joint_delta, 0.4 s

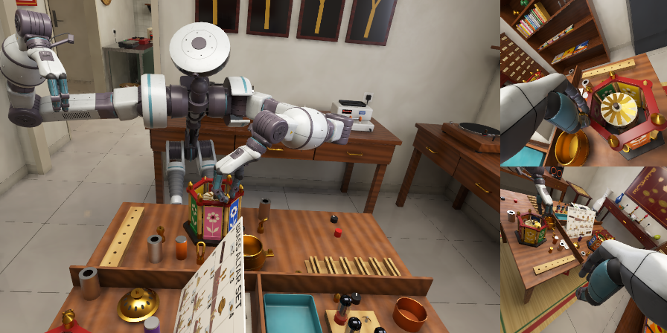R joints 8 80 83 124 108 -103 13, 422 -477 1154, 0 0 -100, 94 34 0, 24, tips 21 35 153, 30 80 155, 6 81 154. L joints 125 43 -76 107 100 -65 -12, 702 22 944, 0 -1 -100, -26 97 -1, 8, tips 22 -46 154, 31 -74 154, 5 -75 153. Torso joints 268. Base. Camera 1542 -189 1475, -85 28 -44, 27 96 8

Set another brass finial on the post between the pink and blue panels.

Rt501499500i500500500m500500500 L495500499501496503499492t499493498i500502499m500503499 B500500500
